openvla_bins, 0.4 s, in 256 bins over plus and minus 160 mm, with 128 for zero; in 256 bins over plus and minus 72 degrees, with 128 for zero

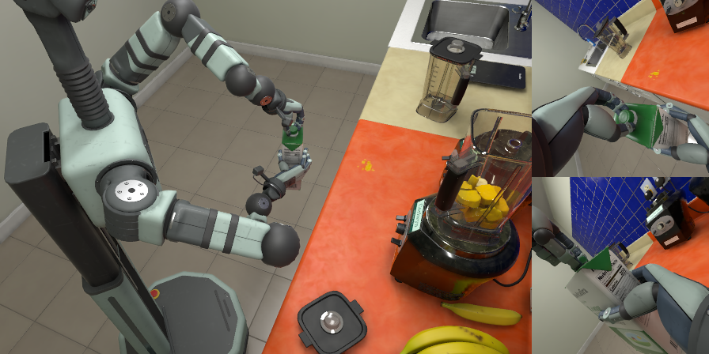R 76 -70 1140, -1 -78 63, 100 -3 -3, 58, tips 12 6 106, 17 80 107, 2 74 106, -11 76 102. L 73 -132 1090, 6 68 73, -68 56 -47, 19, tips 13 -24 104, 21 -55 105, 7 -55 105, -8 -36 47. Camera 955, -6 -68 -73

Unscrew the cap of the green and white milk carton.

128 127 129 128 128 128 137 128 128 128 128 128 128 128 128 128 128 128 128 128 127 129 128 127 128 11 128 128 128 128 128 128 128 128 128 128 128 128
